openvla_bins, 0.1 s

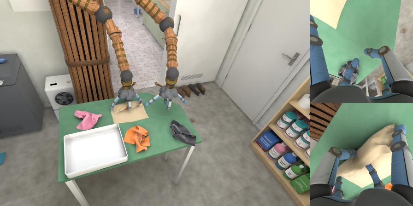R -215 17 1370, -9 71 70, 36 68 -64, 46, tips 0 -33 179, 125 0 174, 0 33 179, -125 0 173. L 84 15 1296, -9 70 70, -17 -71 69, 30, tips 0 25 179, 146 0 158, 0 -25 179, -146 0 157. Base. Camera 1860, 9 -70 -70

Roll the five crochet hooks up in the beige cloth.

128 127 129 128 128 128 41 128 128 128 128 128 128 128 128 128 128 128 128 128 128 128 128 128 128 39 128 128 128 128 128 128 128 128 128 128 128 128 128 128 128
